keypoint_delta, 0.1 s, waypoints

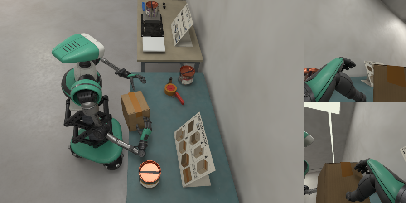R -32 1293 880, -34 1 94, 60 -77 22, 73, tips 15 3 124, 21 91 126, 4 91 125, -12 92 122, -27 91 109. L -63 1265 1219, 42 34 -84, -71 70 -7, 91, tips 15 6 124, 21 -98 126, 4 -101 125, -12 -101 122, -28 -99 105. Base. Camera 2209, 3 77 64, 100 -4 0

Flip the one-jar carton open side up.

R499501500498503498503496500t500500500i501500500m500501500r500499500l500501500 L472509493505472485488474495t500497500i500503500m500505500r500503500l500502501 B500500500
